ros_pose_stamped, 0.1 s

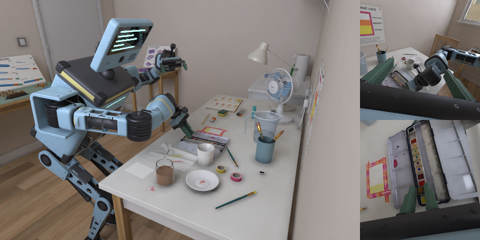R 540 105 38, 58 8 -81, -17 -96 -21, 18. L 418 236 342, 48 -86 -19, -88 -48 -6, 110. Base. Camera 809 -936 573, -27 88 -39, 96 29 -1
right_pose: {position: {x: 0.5403, y: 0.1046, z: 0.0376}, orientation: {x: -0.945, y: 0.112, z: -0.297, w: 0.077}}
right_gripper: {position: 0.0182}
left_pose: {position: {x: 0.4183, y: 0.2360, z: 0.3418}, orientation: {x: 0.653, y: -0.410, z: 0.559, w: 0.305}}
left_gripper: {position: 0.1100}
base: {forward: 0.0000, left: 0.0000, turn_left: 0.000}

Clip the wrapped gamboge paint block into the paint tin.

right_pose: {position: {x: 0.5403, y: 0.1045, z: 0.0336}, orientation: {x: -0.945, y: 0.114, z: -0.296, w: 0.082}}
right_gripper: {position: 0.0160}
left_pose: {position: {x: 0.4183, y: 0.2361, z: 0.3417}, orientation: {x: 0.653, y: -0.410, z: 0.559, w: 0.304}}
